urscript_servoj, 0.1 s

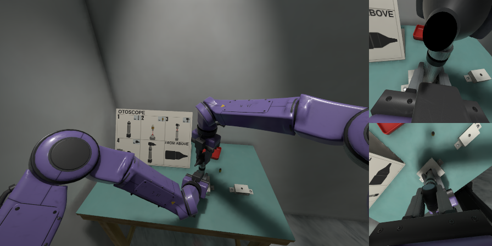R joints 137 13 42 85 119 83 59, 535 -87 196, 1 2 -100, -66 -75 -2, 29. L joints 120 -2 44 108 -142 -60 150, 541 -88 78, 81 -38 -45, -42 -91 0, 30. Torso joints 679. Camera 139 -2 616, 84 -2 -54, -2 -100 0
servoj([2.3993, 0.2258, 0.7328, 1.4787, 2.0803, 1.4519, 1.0282]) # right
rq_move(177) # right
servoj([2.0912, -0.0380, 0.7679, 1.8911, -2.4748, -1.0491, 2.6096]) # left
rq_move(175) # left
set_torso([0.679])

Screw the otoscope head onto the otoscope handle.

servoj([2.4430, 0.1646, 0.6556, 1.4726, 2.1837, 1.4192, 1.6700]) # right
rq_move(204) # right
servoj([2.0906, -0.0384, 0.7674, 1.8884, -2.4722, -1.0485, 2.6088]) # left
rq_move(201) # left
